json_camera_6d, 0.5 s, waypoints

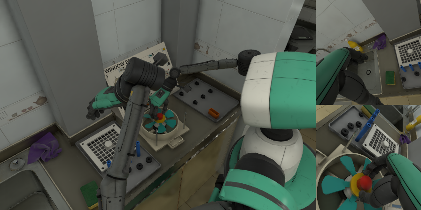R 9 47 1183, 0 73 68, -75 45 -49, 34, tips 14 22 124, 24 71 125, 6 71 125, -10 40 66, -22 39 59. L -110 37 648, -1 73 69, 87 34 -35, 96, tips 15 12 123, 21 -106 124, 4 -106 125, -13 -107 122, -28 -104 102. Base. Camera 1719, 1 -73 -69
{"right": {"position": [0.009, 0.047, 1.183], "rotation": [0.664, 0.509, -0.549, -0.748, 0.451, -0.487], "gripper": 0.034, "thumb": [0.014, 0.022, 0.124], "index": [0.024, 0.071, 0.125], "middle": [0.006, 0.071, 0.125], "ring": [-0.010, 0.040, 0.066], "little": [-0.022, 0.039, 0.059]}, "left": {"position": [-0.110, 0.037, 0.648], "rotation": [0.492, -0.596, 0.635, 0.870, 0.342, -0.355], "gripper": 0.096, "thumb": [0.015, 0.012, 0.123], "index": [0.021, -0.106, 0.124], "middle": [0.004, -0.106, 0.125], "ring": [-0.013, -0.107, 0.122], "little": [-0.028, -0.104, 0.102]}, "base": [0.000, 0.000, 0.000]}

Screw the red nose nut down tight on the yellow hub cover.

{"right": {"position": [0.009, 0.048, 1.183], "rotation": [0.929, 0.256, -0.269, -0.371, 0.627, -0.685], "gripper": 0.024, "thumb": [0.015, 0.029, 0.124], "index": [0.023, 0.067, 0.125], "middle": [0.006, 0.066, 0.125], "ring": [-0.010, 0.040, 0.066], "little": [-0.021, 0.039, 0.060]}, "left": {"position": [-0.111, 0.037, 0.648], "rotation": [0.493, -0.596, 0.634, 0.870, 0.341, -0.355], "gripper": 0.096, "thumb": [0.015, 0.012, 0.123], "index": [0.021, -0.106, 0.124], "middle": [0.004, -0.106, 0.125], "ring": [-0.013, -0.107, 0.122], "little": [-0.028, -0.104, 0.102]}, "base": [0.000, 0.000, 0.000]}
